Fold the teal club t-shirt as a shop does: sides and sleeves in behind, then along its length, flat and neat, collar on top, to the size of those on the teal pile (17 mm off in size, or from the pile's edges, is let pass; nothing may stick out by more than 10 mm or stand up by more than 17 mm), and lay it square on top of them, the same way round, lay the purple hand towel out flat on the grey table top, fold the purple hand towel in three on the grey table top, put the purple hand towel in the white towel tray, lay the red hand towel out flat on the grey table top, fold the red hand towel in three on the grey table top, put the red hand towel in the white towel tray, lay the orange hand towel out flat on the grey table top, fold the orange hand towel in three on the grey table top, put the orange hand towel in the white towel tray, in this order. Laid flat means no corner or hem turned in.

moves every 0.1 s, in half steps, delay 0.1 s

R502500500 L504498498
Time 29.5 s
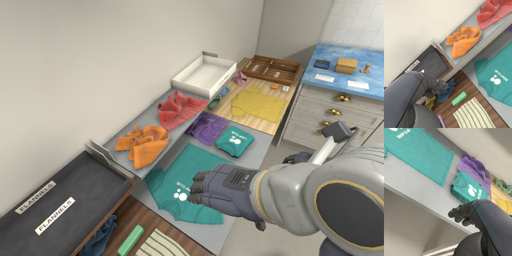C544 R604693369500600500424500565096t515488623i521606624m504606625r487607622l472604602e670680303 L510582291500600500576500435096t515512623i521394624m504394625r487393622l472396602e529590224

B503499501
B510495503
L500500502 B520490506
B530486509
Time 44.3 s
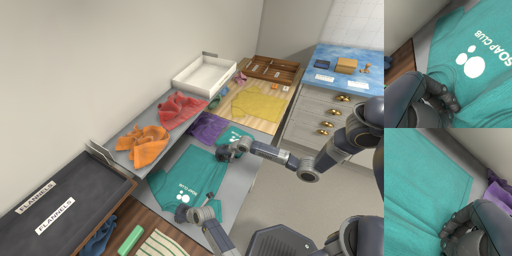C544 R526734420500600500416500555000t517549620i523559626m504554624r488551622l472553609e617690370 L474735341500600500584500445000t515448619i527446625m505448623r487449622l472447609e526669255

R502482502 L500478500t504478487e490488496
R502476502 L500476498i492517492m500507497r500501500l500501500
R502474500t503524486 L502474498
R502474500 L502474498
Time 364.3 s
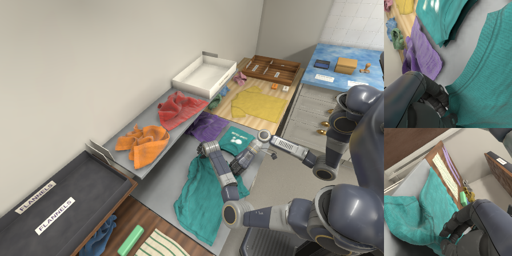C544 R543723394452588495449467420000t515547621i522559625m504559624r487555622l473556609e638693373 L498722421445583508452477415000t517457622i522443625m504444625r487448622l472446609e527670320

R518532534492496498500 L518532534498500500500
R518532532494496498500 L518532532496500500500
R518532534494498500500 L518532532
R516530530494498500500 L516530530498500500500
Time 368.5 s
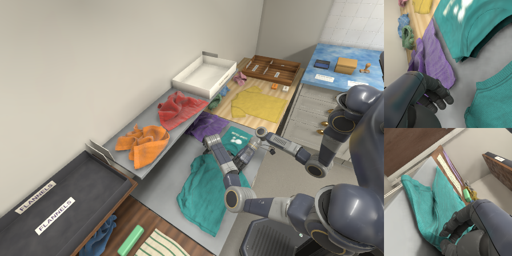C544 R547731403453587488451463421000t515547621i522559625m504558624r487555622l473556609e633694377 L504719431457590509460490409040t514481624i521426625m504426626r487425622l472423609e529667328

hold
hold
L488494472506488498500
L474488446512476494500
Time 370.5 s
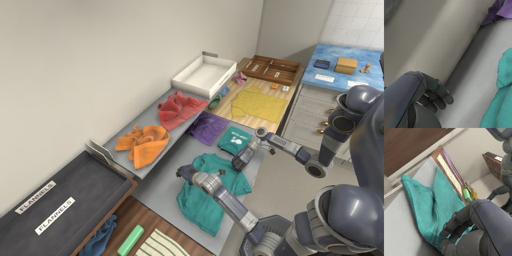C544 R547731403453587488451463421000t515547621i522559625m504558624r487555622l473556609e633693377 L474707373468594513556530422040t514481624i521426625m504426626r487425622l472423609e554691292

L468488436512470494500
L470488438512470494500
L470488438512470494500
L470488438512472494500
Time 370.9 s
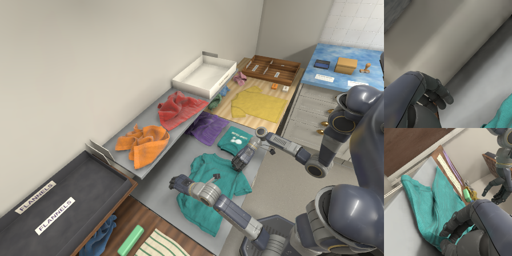C544 R547731403453587488451463421000t515547621i522559625m504558624r487555622l473556609e633693377 L468705361469594514571533438040t514481624i521426625m504426626r487425622l472423609e559692291

L470488436512470494500
L472488442512472494500
L482492466508484496500
L496496488
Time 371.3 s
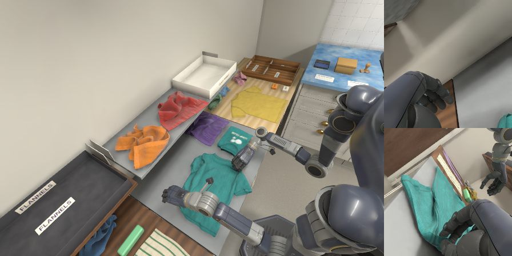C544 R547731403453587488451463421000t515547621i522559625m504558624r487555622l473556609e633693377 L462703350470594517582534455040t514481624i521426625m504426626r487425622l472423609e560692290

hold
L502498500
L504500504500498500500t501499500m500501500r500502500l500503500
L512510518498488498500t501494499i500503499m500502499
L520520534498478498500t500496500i500504500m500504500r500504500l500503500
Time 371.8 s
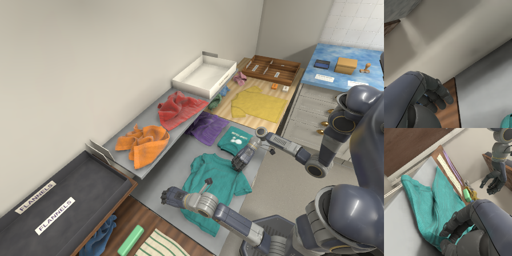C544 R547731403453587488451463421000t515547621i522559625m504558624r487555622l473556609e633693377 L463703350470594516584534457039t515480624i521426625m504426626r487426622l472425609e560692291

L522524542500476498500t500497500i500501500m500501500r500504500l500503500
L522524540500474496500t500493499i500503500m500503500r500505500l500505500
L522522536500474496500t500497500i500504500m500504500
L520522534500474498500t500498500i500502500m500502500r500504500l500504500
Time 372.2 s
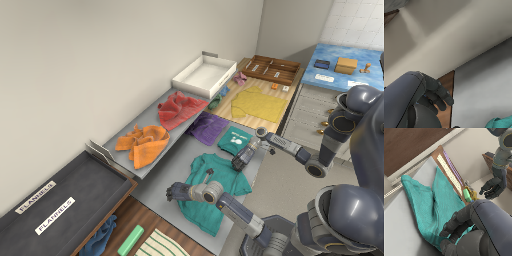C544 R547731403453587488451463421000t515547621i522559625m504558624r487555622l473556609e633693377 L467709359470595510591531473029t515474624i521430625m504430625r487431622l472429609e559692294

L518524532500474498500i500502500m500503500r500503500l500503500
L516524530500474496500t500498501i500504500m500505500r500505500l500505500e470492520
L514524526500474496500t500497500e468490522
L512524522500474498500t500496500i500504500m500505500r500505500l501505500
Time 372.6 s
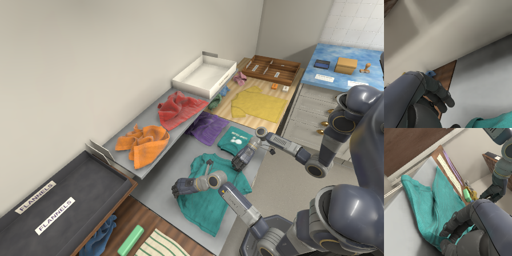C544 R547731403453587488451463421000t515547621i522559625m504558624r487555622l473556609e633694377 L471714365471596503595529492023t515472624i521434625m504435626r487436622l472434609e554691298

L512524518500474496500t500495500i500504500m500505500
L510522514500474496500i500504500m500506500r500505500l500504500
L506522510500474498500t500496500i500504500l500503500
L504524506500476498500t500496500i500505500
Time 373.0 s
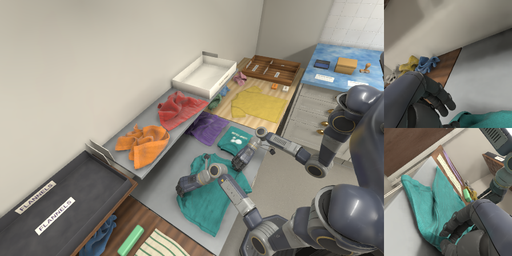C544 R547731403453587488451463421000t515547621i522559625m504558624r487555622l473556609e633693377 L473720369473596498596527511012t515467624i521439625m504441626r487441622l472439609e549688305

L502526502500486498500t500496499i500502499m500502499
L502528500t501490497i500504498m500503498
L502530498t500498500i500501500m500501500
L502530498t500494499i500504500m500502500
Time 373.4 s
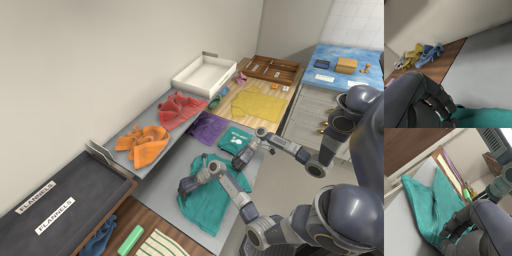C544 R547731403453587488451463421000t515547621i522559625m504558624r487555622l473556609e633693377 L473726370474597495595526519001t516460623i521444624m504444624r487443622l473441609e548687307

L502528498t501490496i499506498m500503499
L502526500t499503501i500499501m500499500
L502520500
L500512500500500500500t499509502i500496501m500495501r500497500l500498500
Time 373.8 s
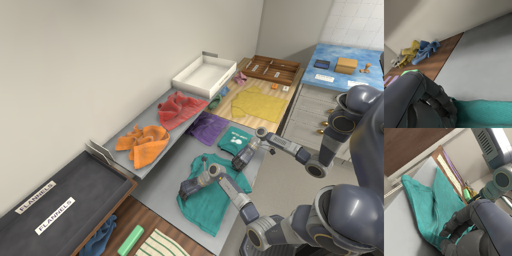C544 R547731403453587488451463421000t515547621i522559625m504558624r487555622l473556609e633693377 L473732370474597495595526519000t515458623i521444625m504445624r487443622l473441609e549687307

L500504498500500498500t500505501
L498500498t500505501i500496500m500496501r500496500l500496500
L498498498500500496500t501505500m500497500
L496498496t500506500i500496500m500496500r500497500l500497500
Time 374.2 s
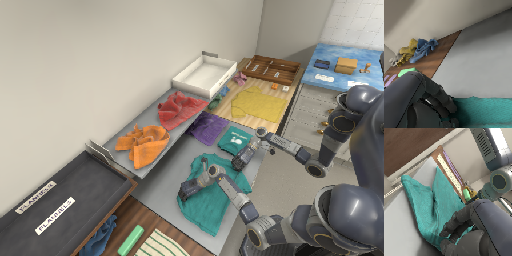C544 R547731403453587488451463421000t515547621i522559625m504558624r487555622l473556609e633693377 L472734370476597495595525519010t515465624i521440625m504441625r487439622l473437609e548687307

L494498496502500498500t500507500i500497500m500496500r500497500l500497500
L494498496502500498500t500507500i500496500m500496500r500496500l500496500
L494498498500500496500t500507500i500496500m500496500r500496500
L496498498t500508500i500495500m500495500r500496500l500496500
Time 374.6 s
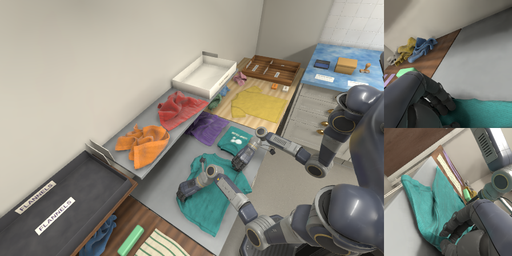C544 R547731403453587488451463421000t515547621i522559625m504558624r487555622l473556609e633693377 L471733369478597496596523519020t515472624i521437625m504436625r487435622l472433609e547687308

L496498498500500498500t500507500i500496500r500497500l500497500
L496498496502500498500t501508500i500495500m500495500r500496500l500495500
L496498496502500496500
L496498498t501506500i500496500m500496500r500495500l500495500
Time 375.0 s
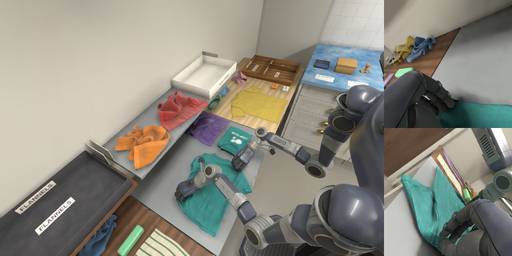C544 R547731403453587488451463421000t515547621i522559625m504558624r487555622l473556609e633693377 L470733369480598496596520519033t515479624i521431625m504431625r487431622l472428609e547687308

L494498498500500498500i500497500l500497500
L496498498500500498500t500505500i500496500m500496500r500496500l500496500
L496498498500500498500
L496498498502500496500i500496500m500495500r500496500l500496500
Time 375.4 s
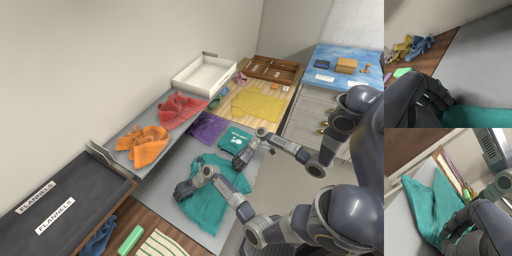C544 R547731403453587488451463421000t515547621i522559625m504558624r487555622l473556609e633693377 L469733369482598496596518519043t516485624i521427625m504427625r487426622l472424609e546686308

L496500498t500499500i500497500
L496498498500500498500t500500501i500495500m500496500r500496500l500496500
L496498496500500498500
L496498496500500498500t499503500i500496500m500496500r500496500l500496500
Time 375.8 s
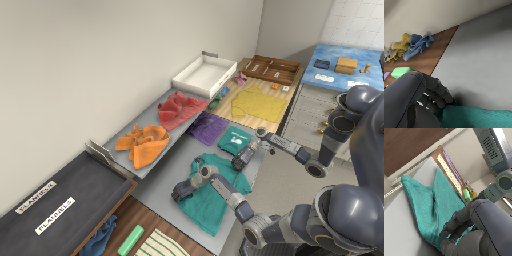C544 R547731403453587488451463421000t515547621i522559625m504558624r487555622l473556609e633693377 L468733369485599497597516519049t515486624i521422625m504422625r487422622l472419609e545686309

L496498498500500498500i500497500
L494498498502500496500t500504500i500496500m500496500r500496500l500496500
Lt500503500r500497500
L496500498500500498500t500503500i500497500m500497500r500496500l500497500
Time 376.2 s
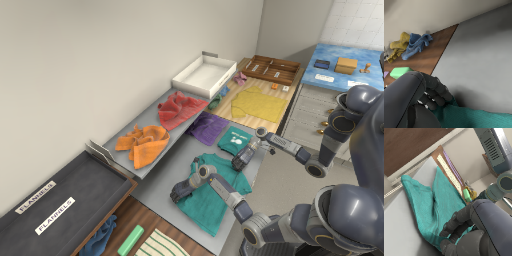C544 R547731403453587488451463421000t515547621i522559625m504558624r487555622l473556609e633693377 L466733368487599498597513520056t515489624i521418625m504418625r487418622l472415609e544685309

L496500498500500498500t500503500i500497500m500497500r500496500l501498500
L496498498500500496500t500503500i500496500m500496500l500497500
L496498496t500504500i500496500m500496500r500496500l500497499
L494498496502500498500
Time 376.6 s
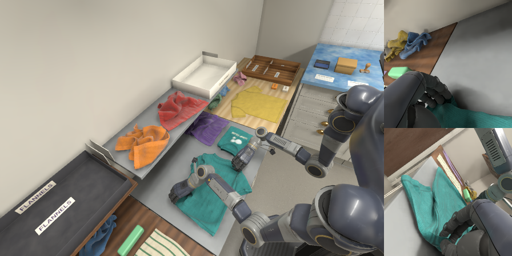C544 R547731403453587488451463421000t515547621i522559625m504558624r487555622l473556609e633693377 L465733368489599497597511520064t515492624i521414625m504414625r487413622l472411609e543684310

L494500498502500498500t500504500i500496500m500496500r500496500l500497499
L496500498500500498500t500503500
L496498498500500498500t500504500i500496500m500496500r501496500l500494498
L496498498502500496500i500497500
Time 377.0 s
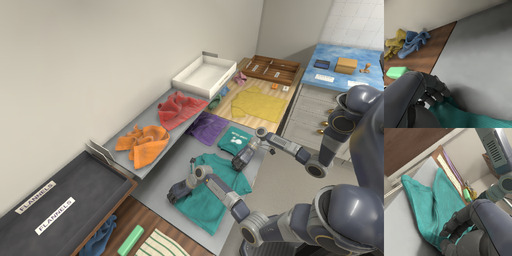C544 R547731403453587488451463421000t515547621i522559625m504558624r487555622l473556609e633693377 L464733368491600498598509520073t515497624i521409625m504409625r487409622l472407608e542684310

L496500498t500505500i500496500m500496500r500496500l500496498
L496500498500500498500
L494500498500500498500t500505500i500496500m500496500r500496500l500496498
L494500498500500496500i500497500m500497500r500497500
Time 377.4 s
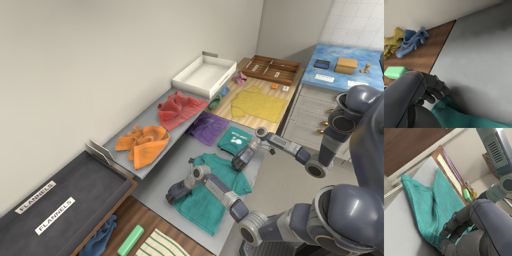C544 R547731403453587488451463421000t515547621i522559625m504558624r487555622l473556609e633693377 L463734368493600499598507520081t515501624i521405625m504405625r487405622l473407608e541683310

L496498496t500504500i500496500m500496500r500496500l499494497
L496500496502500498500t500503500i500497500m500496500r500496500l499494497
L498500498502500498500t500504500i500496500m500496500r500496499l499494497
L498500498500500498500
